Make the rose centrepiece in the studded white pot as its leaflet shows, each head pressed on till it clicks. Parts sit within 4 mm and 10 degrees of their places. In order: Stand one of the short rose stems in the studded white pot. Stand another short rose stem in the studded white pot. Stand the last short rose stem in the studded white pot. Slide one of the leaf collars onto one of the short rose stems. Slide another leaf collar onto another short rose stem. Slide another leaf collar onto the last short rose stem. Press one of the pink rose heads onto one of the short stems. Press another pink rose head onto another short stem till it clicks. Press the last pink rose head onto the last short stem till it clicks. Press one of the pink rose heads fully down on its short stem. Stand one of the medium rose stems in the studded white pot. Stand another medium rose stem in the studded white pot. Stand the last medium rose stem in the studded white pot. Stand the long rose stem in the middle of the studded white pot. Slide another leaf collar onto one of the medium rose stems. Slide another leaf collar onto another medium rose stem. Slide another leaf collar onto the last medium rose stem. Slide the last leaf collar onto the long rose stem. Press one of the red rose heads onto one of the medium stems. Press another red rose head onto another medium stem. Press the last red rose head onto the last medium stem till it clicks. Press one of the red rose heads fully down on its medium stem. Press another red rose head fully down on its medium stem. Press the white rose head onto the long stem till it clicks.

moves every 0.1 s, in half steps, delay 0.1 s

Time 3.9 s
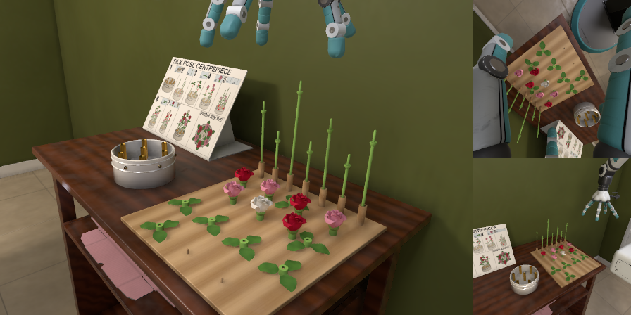C522 R515509362499600500433500575158t500410647i613463629m553573647r447573647l387463629e437388332

hold
hold
hold
hold
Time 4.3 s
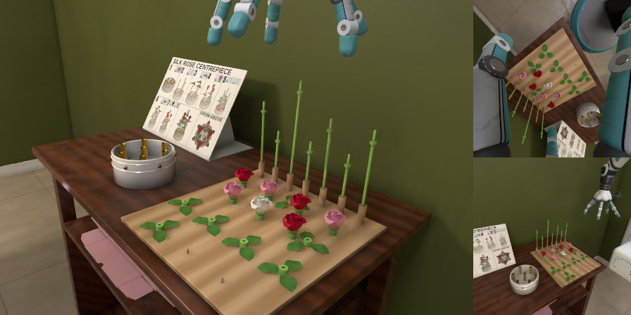C522 R515509361500600500434500575158t500410647i613463629m553573647r447573647l387463629e437388332

hold
hold
hold
R500500500t500503500m498497500r502498500
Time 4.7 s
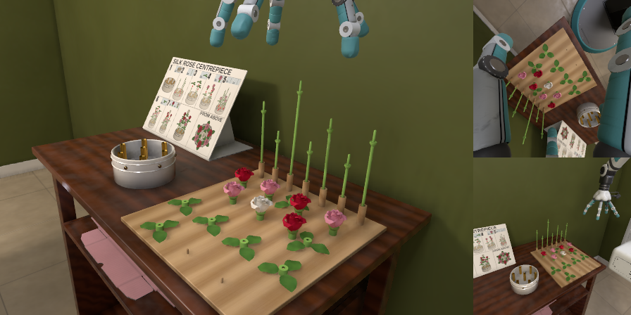C522 R515509362500600500434500575158t500410647i613463629m553573647r447573647l387463629e437388332

R501500503500498500500t500507500m496495500r504495500
R502502505t500509500m495493500r505492500
R501502507502496501500t500510500m494492500r506492500
R503502508t500509500m494492500r506492500
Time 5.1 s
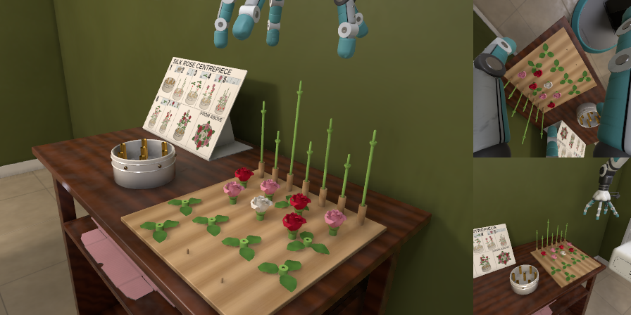C522 R516510363500600500433500574147t500418647i613463629m548566647r452566647l387463629e438389333

R503502508501496498500t500507500m494491500r506492500
R502502510501496498500t500505500m494491500r506491500
R503504512503494499500t500505500m494491500r506491500
R509508519504492500500t500506500m494491500r506491500
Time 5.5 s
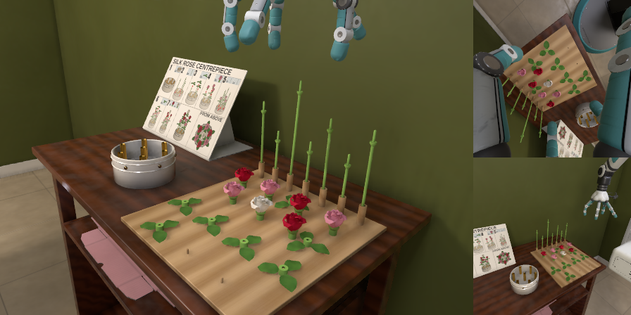C522 R517511365500600501430499572124t500428647i613463629m540555647r460556647l387463629e440389334

R511512527504488502500t500507500m493491500r507491500
R513514535503486499500t500508500m493491500r507491500
R515516538504486500500t500508500m493491500r507491500
R517518543504484500500t500509500m493491500r507491500
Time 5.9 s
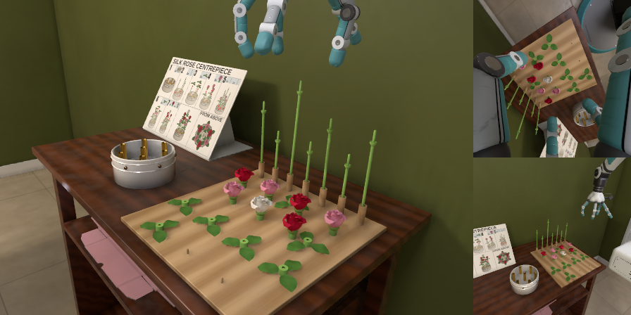C522 R519513371499600503425498566104t500435647i613463629m534546647r466546647l387463629e443391336

R519520549505480498500t500508500m493491500r507491500
R520522556507478499500t500508500m493490500r507490500
R523524559507478499500t500509500m493490500r507490500
R526528563508476497500t500510500m493490500r507490500
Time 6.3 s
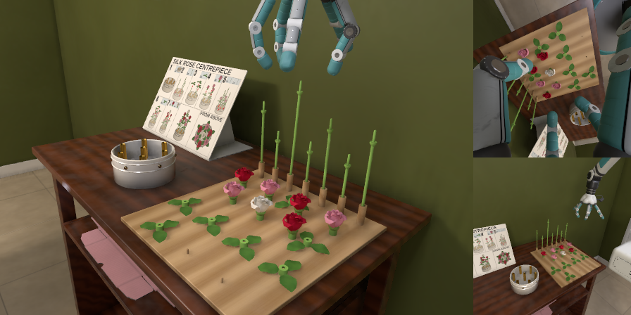C522 R524519385499600507415495552075t500447647i613463629m524534647r476534647l387463629e452398344

R526528567508474497500t500511500m493491500r507490500
R528530568508474497500t500511499m493491499r507490499
R528532573511474496500t500511499m496495499r504495499
R530536574511472496500t500511500m497495500r504495500
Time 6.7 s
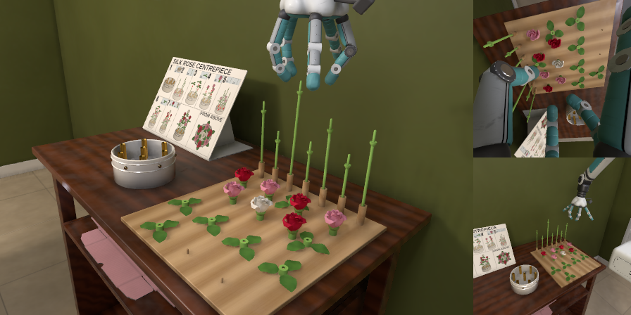C522 R530525398498599511407494536051t500459647i613463629m517524647r483524647l387463629e458404350

R531540576509470495500t500511500m497496500r503496500
R530546578510470493500t500511500
R530554578510472493500t500503498m497496498r503496498
R531564576510472493500t500512494i498501502m492489494r508489494l502501502
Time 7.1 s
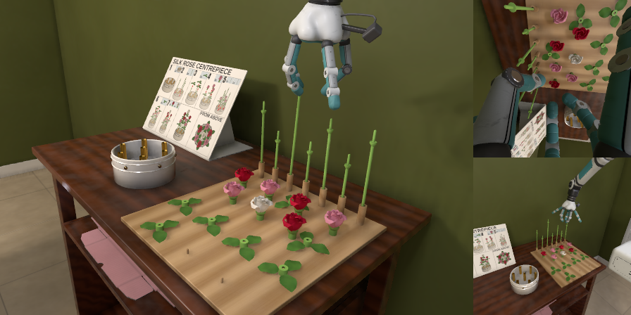C522 R537536418498598518401496511032t500474646i613463629m513519647r487518647l387463629e468421361

R529574569510474493500t500502500i500500499m500499500r499500500l500500499
R523580555509480495500i500500499m502502502r498503502l500500499
R515578538506486496500t500498503i501500499l499500499
R509564519504492497500t500505498i499500501m497496498r503496498l501500501
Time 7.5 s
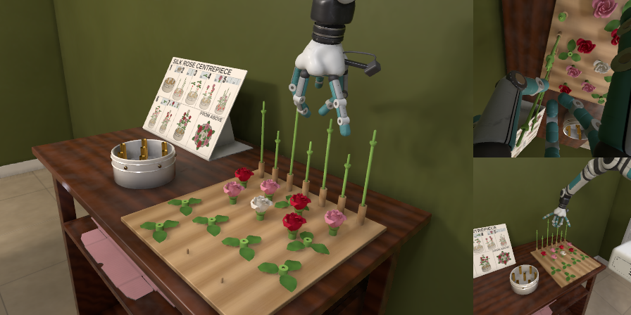C522 R543553433497597523400498493026t500477646i612464629m512516646r488516646l388464629e475440369

R504546506504496497500t500516492i498501502m491488492r509487492l502501503
R500524500t500500501i501500500m501502500r499501500l499500500
Rt500494504m504506503r496506503
Rt500491505
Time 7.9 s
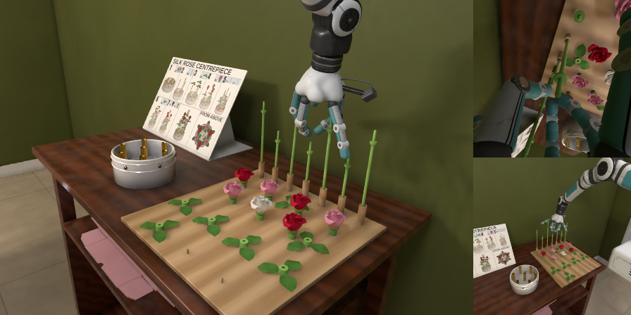C522 R544562435497597524401500490015t500484644i612464630m509512643r491512643l388464630e476445370

hold
hold
hold
R500496496
hold
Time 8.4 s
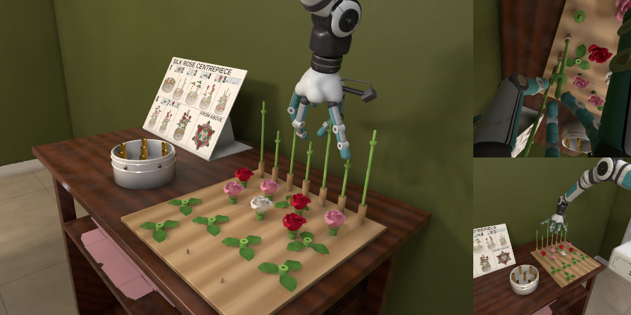C522 R544562435498597524401500490028t500478647i613463629m513517646r487518646l388464630e476444370

hold
R497496496
hold
R499498497
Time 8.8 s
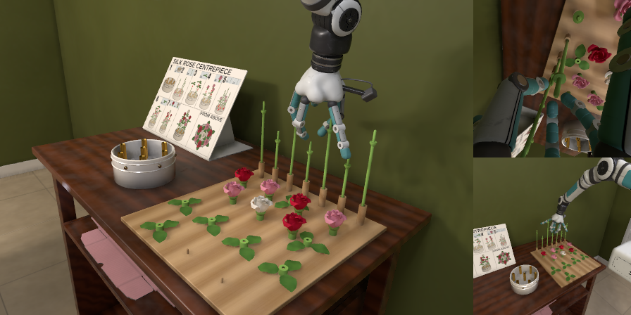C522 R544561435498597524401500490028t500478647i613463629m513517646r487518647l388464630e476444370

R500508500t500504500m498497500r502497500
R503524504t500505500m497496500r503496500
R502532505t500505500r503496500
R499534502t500505500m497496500r503496500
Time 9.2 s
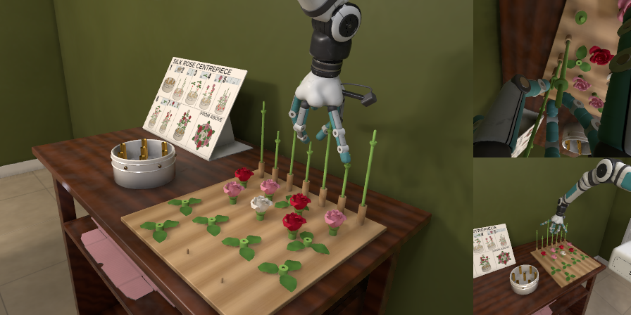C522 R544565435497597524401500490021t500482647i613463629m511515647r489515647l388464630e477447370

R501524498t500505500m497496500r503496500
R499512497t500505500m497496500r503495500
Rt500505500m497496500r503495500
Rt500505500m497496500r503495500
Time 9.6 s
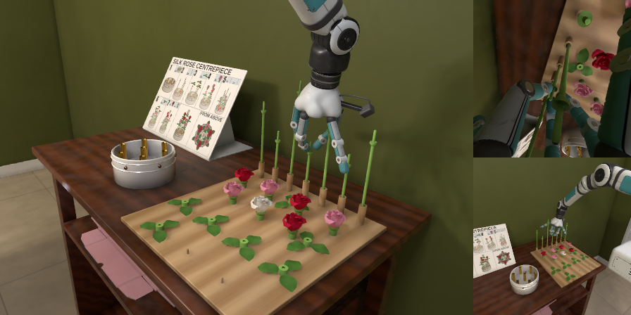C522 R545570436498597524401500490010t500488647i613463629m508511647r492511647l388464630e477451371

Rt500505500m497495500r504495500
Rt500506500m496495501r505494502
Rt500502499m495494501
Rt500504496i498500502m497497496r504495494l500499500
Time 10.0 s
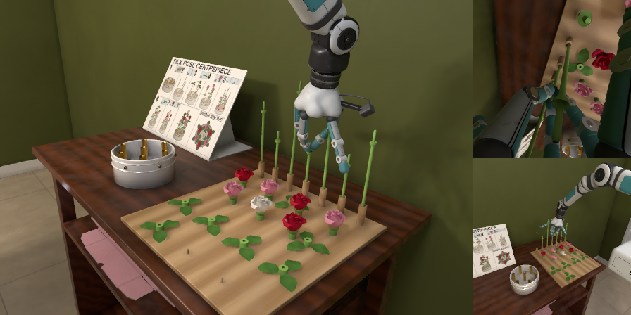C522 R545569436498597524401500490003t500492648i613463629m506507649r494508651l388464630e477451371

Rt500507494i495502505m496494493r506492490l503501503
Rt500508495i494502505m497497494r504495492l506502505
Rt500506497i493502506l507503506
R499486497i494502505l506502505
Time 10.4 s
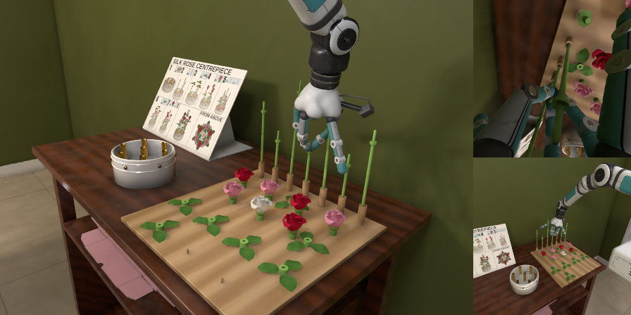C522 R545570436498597524401500490001t500492646i608465634m506507647r494507647l392465634e477451371

R499466497i494502505l506502505
R499448497
R499438497r504493496l502501502
R499428497
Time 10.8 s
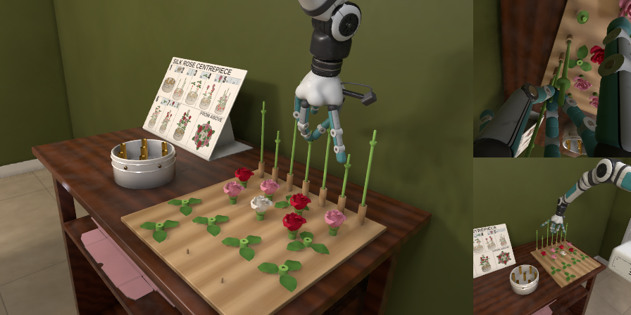C522 R545560436498597524400500490002t500493646i602467639m506507647r494507647l399467639e476444370

R499416497m497495497l501500500
R499400497r504493495
R499384497t500506497i499500501
R499374497l498499498
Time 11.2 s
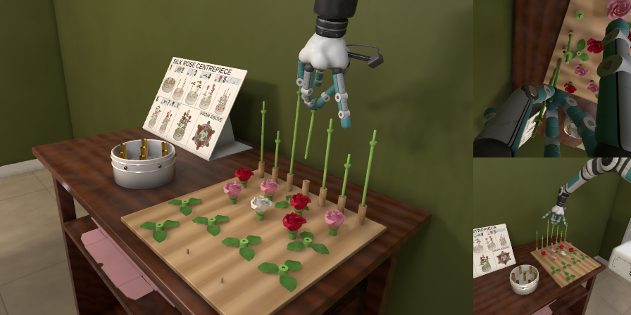C522 R545542436498597524400500490001t500492646i601467639m506507647r494507647l403469642e473435368

R499370497499500502500
R499372497
R498372499
R482382505499502502500
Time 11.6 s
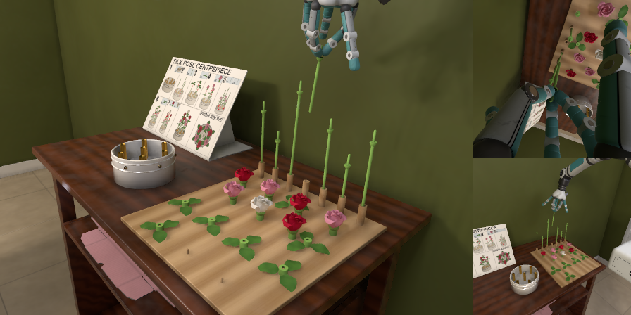C522 R545510436498597524400500490001t500493646i600467640m506507647r494507647l405469643e466420363

R453404511497506501500
R420446520497508501500
R397496527497512501500
R386530531497514501500
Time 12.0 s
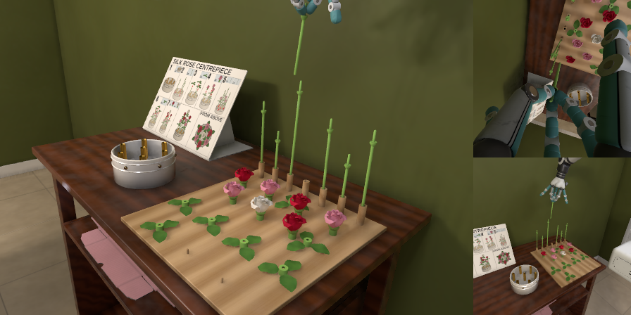C522 R529498440499597523400500497001t500493646i600467640m506507647r494507647l405469643e455408362

R384542532497512501500
R384542530497512501500
R384540530497514501500
R384540530499514502500
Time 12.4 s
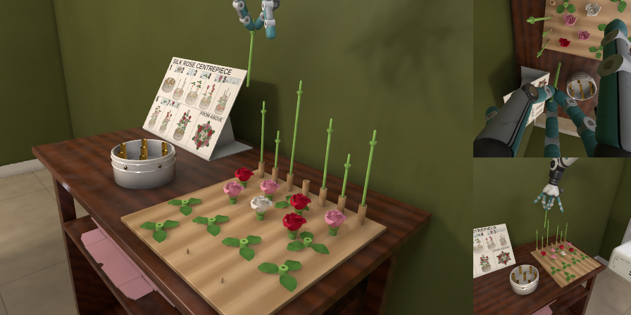C522 R506507447501598521400499506001t500493646i600467640m506507647r494507647l405469643e446403363

R385542528499512502500
R387542529497512501500
R386540531497512501500
R384540530499514502500
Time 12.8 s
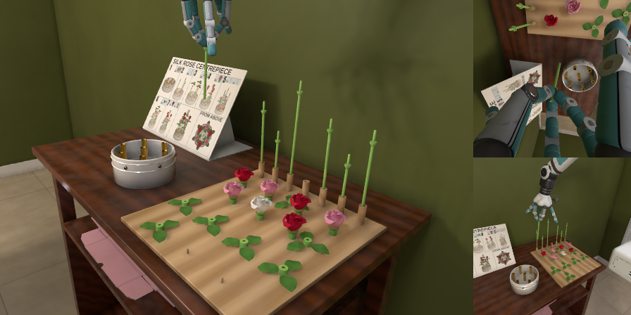C522 R477518455503598518402499517001t500493646i600467640m506507647r494507647l405469643e434401368

R384542530499514502500
R387544529497512501500
R387544529498512499500
R387546529500514500500
